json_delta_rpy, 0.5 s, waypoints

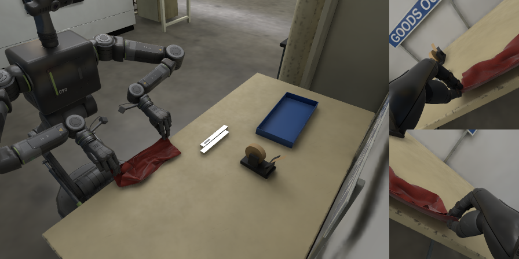R 476 -111 846, 42 0 -91, 91 -1 42, 0, tips 16 39 124, 24 49 125, 7 48 125, -10 42 57, -22 42 52. L 476 151 845, 42 0 -91, -91 0 -42, 0, tips 16 -40 126, 26 -49 125, 9 -50 127, -10 -41 57, -22 -41 52. Base. Camera 1103 -429 1592, -48 60 -64, 78 63 0

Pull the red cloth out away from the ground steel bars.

{"right": {"position": {"x": 20.2, "y": -0.5, "z": 38.2}, "rotation": {"roll": -0.2, "pitch": 4.7, "yaw": 0.0}, "thumb": {"thumb_x": 0.9, "thumb_y": 14.0, "thumb_z": -5.0}, "index": {"index_x": -1.9, "index_y": -5.9, "index_z": -2.2}, "middle": {"middle_x": -1.4, "middle_y": -6.6, "middle_z": -3.4}, "ring": {"ring_x": 0.1, "ring_y": 1.8, "ring_z": -0.9}, "little": {"little_x": 0.0, "little_y": 0.0, "little_z": -1.0}}, "left": {"position": {"x": 20.2, "y": -0.3, "z": 38.0}, "rotation": {"roll": 0.1, "pitch": 5.0, "yaw": -0.4}, "thumb": {"thumb_x": 1.4, "thumb_y": -20.3, "thumb_z": -6.7}, "index": {"index_x": -4.2, "index_y": 9.1, "index_z": -3.8}, "middle": {"middle_x": -3.0, "middle_y": 10.7, "middle_z": -5.7}, "ring": {"ring_x": -1.0, "ring_y": -1.3, "ring_z": -1.5}, "little": {"little_x": 0.3, "little_y": -0.2, "little_z": -0.7}}, "base": {"forward": 0.0, "left": 0.1, "turn_left": 0.0}}
